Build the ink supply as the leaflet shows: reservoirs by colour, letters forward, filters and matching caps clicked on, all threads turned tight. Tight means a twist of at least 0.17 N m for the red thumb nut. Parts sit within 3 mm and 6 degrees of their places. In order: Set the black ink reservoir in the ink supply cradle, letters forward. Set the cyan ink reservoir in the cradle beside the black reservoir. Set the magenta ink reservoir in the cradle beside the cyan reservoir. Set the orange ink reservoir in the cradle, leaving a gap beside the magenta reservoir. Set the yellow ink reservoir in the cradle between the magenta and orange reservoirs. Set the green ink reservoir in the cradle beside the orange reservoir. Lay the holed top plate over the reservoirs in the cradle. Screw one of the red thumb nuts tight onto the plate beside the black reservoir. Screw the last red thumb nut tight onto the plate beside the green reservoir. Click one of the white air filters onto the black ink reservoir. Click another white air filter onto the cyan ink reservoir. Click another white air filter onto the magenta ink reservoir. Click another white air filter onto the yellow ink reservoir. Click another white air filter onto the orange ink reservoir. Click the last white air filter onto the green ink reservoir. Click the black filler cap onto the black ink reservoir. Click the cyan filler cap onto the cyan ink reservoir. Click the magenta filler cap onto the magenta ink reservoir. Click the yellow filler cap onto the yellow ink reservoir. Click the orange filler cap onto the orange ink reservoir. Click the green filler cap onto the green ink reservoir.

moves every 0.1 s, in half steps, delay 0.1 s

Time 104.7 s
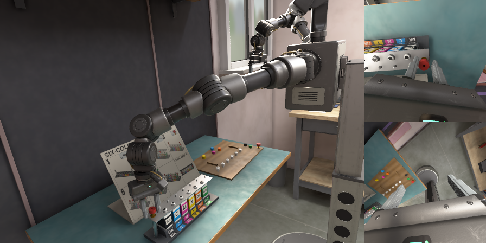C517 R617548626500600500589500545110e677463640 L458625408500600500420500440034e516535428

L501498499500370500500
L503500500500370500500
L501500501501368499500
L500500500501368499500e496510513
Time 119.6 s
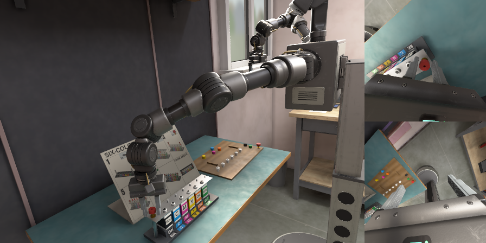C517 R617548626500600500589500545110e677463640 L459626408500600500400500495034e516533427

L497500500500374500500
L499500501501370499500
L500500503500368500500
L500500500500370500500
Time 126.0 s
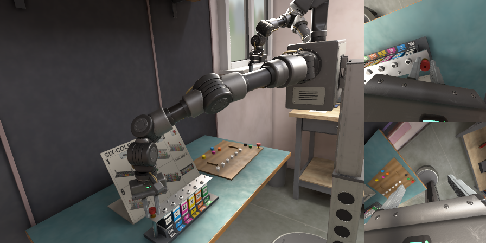C517 R617548626500600500589500545110e676463640 L459626407500600500402500479023e516533427

hold
hold
L497502500500500500500
hold
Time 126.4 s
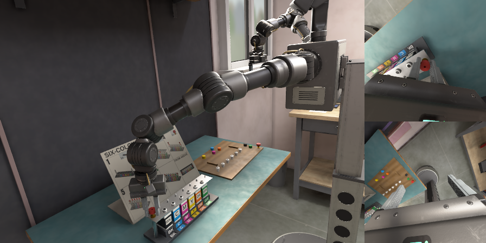C517 R617548626500600500589500545110e676463640 L459626407500600500400500495023e516532427

hold
hold
L499502501500498500511
hold
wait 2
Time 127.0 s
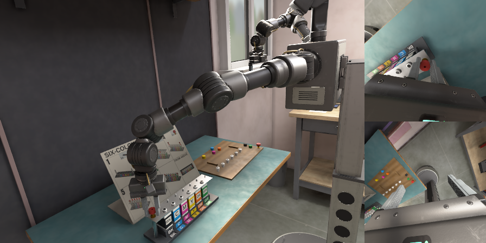C517 R617548626500600500589500545110e677463640 L459626408500600500400500496032e516532426

L500498500500496500500
L500498500500460500500
L499498501500414500500e498524517
L497500500500380500500
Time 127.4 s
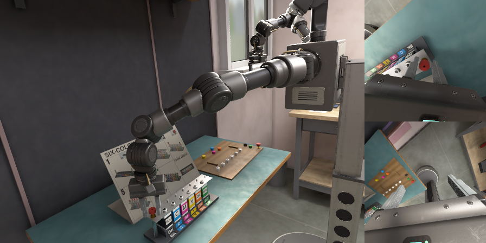C517 R617548626500600500589500545110e677463640 L459626408500600500400500493034e516533427

L499502501500370500500
L500502500500368500500
L500500500500368500500
L501498501500370500500
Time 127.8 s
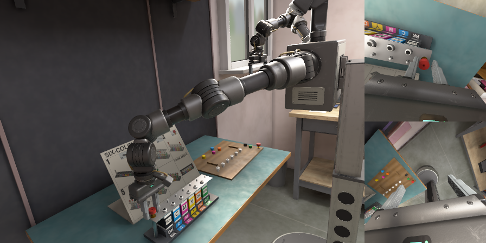C517 R617548626500600500589500545110e677463640 L458626408500600500442500418034e515539431

L501498501500370500500
L500500500500370500500e499504504
L500500500500368500500e501496496
L500500500500368500500
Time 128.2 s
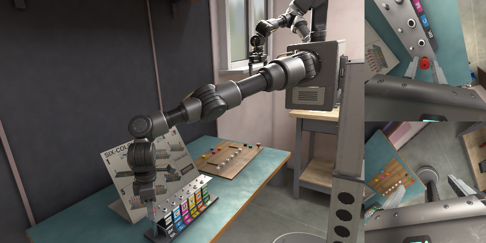C517 R617548626500600500589500545110e677463640 L458626408500600501525501403034e514543436

L500498500500368500500e499500501
L500500500500368497500e500496497
L500498500500368497500e500494494
L501500501500368500500e499500501
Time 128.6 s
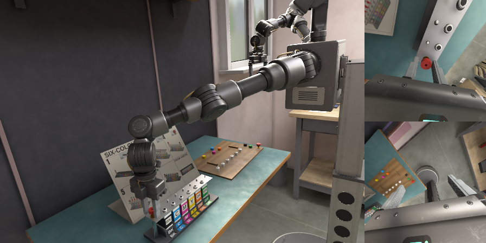C517 R617548626500600500589500545110e677463640 L458626408500600500590500457034e514542436

L500500500499368501500e500500500
L501500499500368500500e501500499
L501500499501370499500e499500499
L500498500500368500500e500500500
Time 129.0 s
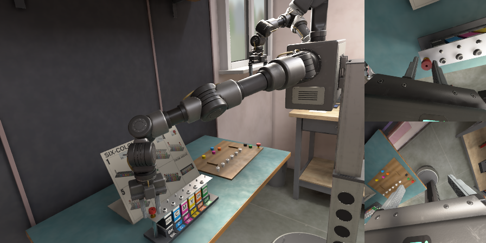C517 R617548626500600500589500545110e676463641 L458626408500600500591500542034e514542436

L499498501500370500500e500498500
L501498501500368500500e499500501
L501500501500368500500e500500500
L500500500500366500500e500498497
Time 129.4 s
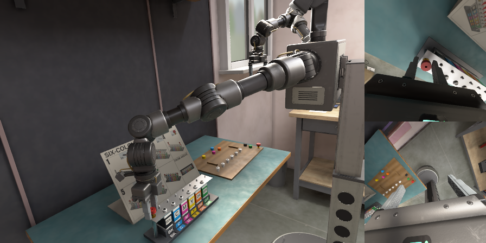C517 R617548626500600500589500545110e676463640 L458626408500600500527500596034e514542436

L500500500501368499500e500500500
L501498499501368499500e500502503
L500500500500372500480
L500500500500408500500
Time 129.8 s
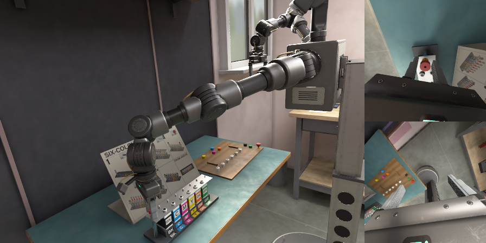C517 R617548626500600500589500545110e676463640 L458626408500600500443500582034e514542436

L500500500500454500500
hold
hold
hold
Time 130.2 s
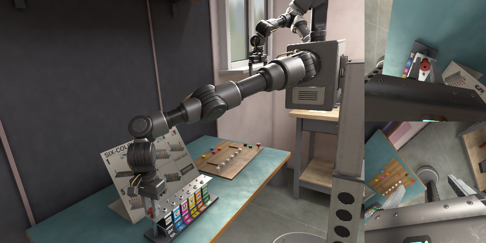C517 R617548626500600500589500545110e676463641 L459626408500600500414500551023e514544437

L499500501500504500500
L499500501500540500500e504484481
L499500501500588500500
L499500501500622500500
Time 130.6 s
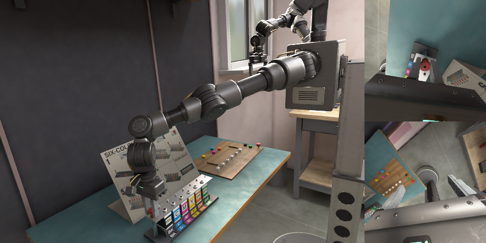C517 R617548626500600500589500545110e676463641 L458626408500600500423500564023e514543436

L500500500501632501500
L500500500501632501500
L501500499501630501500
L501500499501632501500e502492489
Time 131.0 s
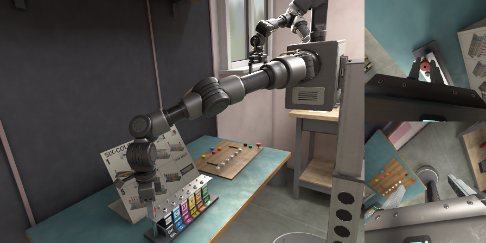C517 R617548626500600500589500545110e677463640 L458626408500600500499500600023e515537430

L500500497501628501500
L501500496500598500500e500502500
L500500494500556500500
L500500494500528500500
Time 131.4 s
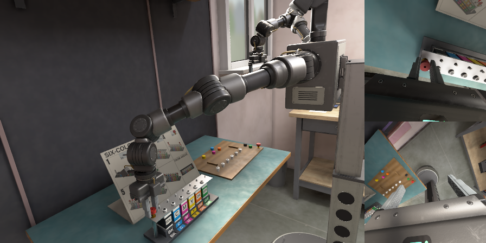C517 R617548627500600500589500545110e677463640 L458626409500600500563500577023e516535428

L500500494500518500500
L500500494500516500500
L500500494500516500500
L498500493500526500500e500502503
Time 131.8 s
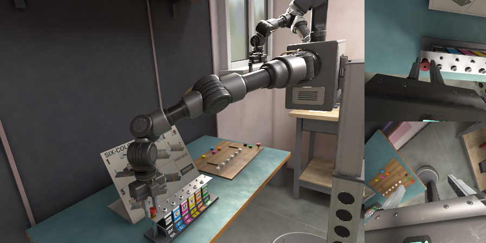C517 R617548627500600500589500545110e677463640 L458626409500600500576500565023e516535428

L498500493500538500500e499504504
L498500493500548500500e499508507
L498500493500552500500
L498500493500552500500
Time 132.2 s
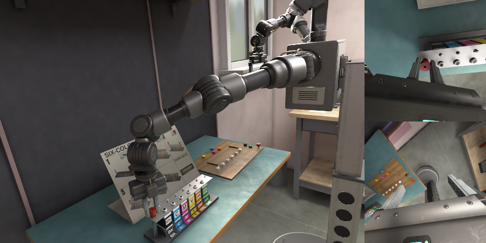C517 R617548627500600500589500545110e676463640 L459626409500600500590500543023e516535428

L497500492500550500500e501502501
L497500492500540500500e499508507
L497500492500528500500
L497500492500520500500
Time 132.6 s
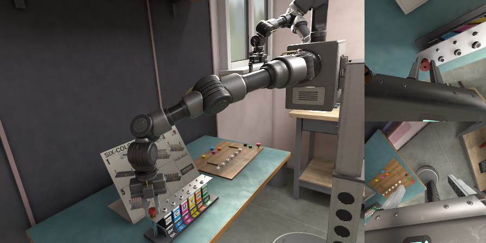C517 R617548627500600500589500545110e677463640 L459626409500600500599500516023e516535428

L497500492500518500500
L497502497500498500500
L497502497500490500500
hold
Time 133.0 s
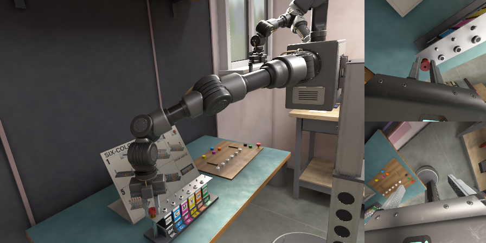C517 R617548627500600500589500545110e676463641 L459626409500600500600500507023e516535428

hold
hold
L498502493500512500500
L498502490500528500500
L498502490499538501500e501504499
